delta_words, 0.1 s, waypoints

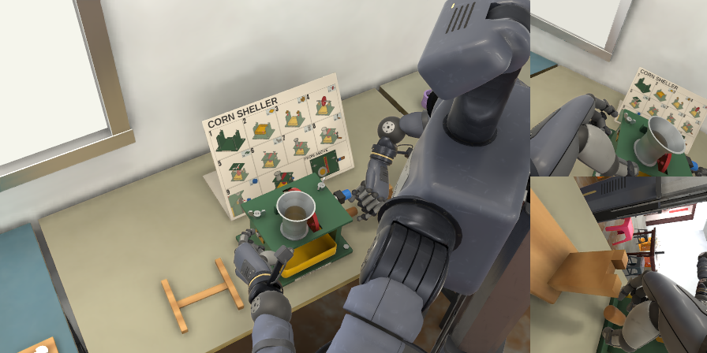R 252 1219 938, -62 77 -16, 25 0 -97, 31, tips 15 15 124, 15 79 125, 6 44 74, -10 40 66, -21 39 60. L 17 1030 699, 44 50 75, 86 1 -51, 54, tips 14 0 125, 15 -94 126, 6 -44 74, -10 -41 66, -21 -39 60. Base. Camera 2071, 1 76 65, 100 -1 0

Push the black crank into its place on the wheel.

R right 17 up 30 away 5 open 1t500500500i500500500m500500500r500500501l500500501 L right 1 tipaway 0 open 1t500500500i500500500m500500500r500500500l500500500 B500500501
